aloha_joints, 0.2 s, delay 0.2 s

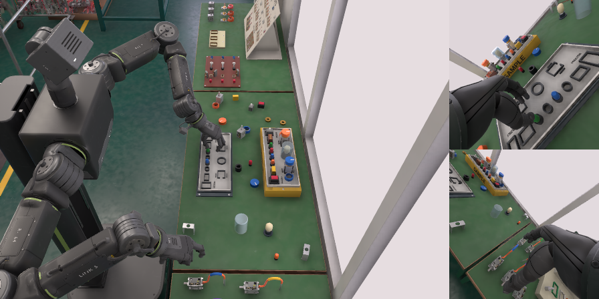R joints 116 103 -103 131 84 -67 15, 389 -366 191, 1 0 -100, 97 26 1, 81, tips 13 -10 103, 20 89 104, 5 90 105, -8 33 56, -18 33 50. L joints 97 54 -121 129 38 -58 85, 452 155 46, -1 0 -100, -98 18 1, 26, tips 12 -21 103, 20 -60 105, 5 -60 105, -8 -34 55, -18 -32 50. Torso joints 724. Base. Camera 498 -819 1090, 0 68 -74, 100 1 1
[1.701, 0.936, -2.104, 2.254, 0.661, -1.019, 1.481, 0.32, 0.012, -0.021, 0.103, 0.020, -0.060, 0.105, 0.005, -0.060, 0.105, -0.008, -0.034, 0.055, -0.018, -0.032, 0.050, 2.027, 1.790, -1.806, 2.284, 1.471, -1.164, 0.268, 1.00, 0.013, -0.010, 0.103, 0.020, 0.089, 0.104, 0.005, 0.090, 0.105, -0.008, 0.033, 0.056, -0.018, 0.033, 0.050, 0.724, 0.000, 0.000, 0.000]

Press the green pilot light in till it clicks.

[1.755, 0.941, -2.112, 2.270, 0.699, -1.026, 1.473, 0.39, 0.013, -0.015, 0.105, 0.020, -0.060, 0.106, 0.005, -0.060, 0.106, -0.008, -0.034, 0.055, -0.017, -0.032, 0.049, 2.041, 1.663, -1.788, 2.204, 1.496, -1.174, 0.311, 0.71, 0.013, 0.008, 0.104, 0.020, 0.075, 0.105, 0.005, 0.076, 0.105, -0.008, 0.033, 0.056, -0.018, 0.033, 0.050, 0.721, 0.000, 0.000, 0.000]
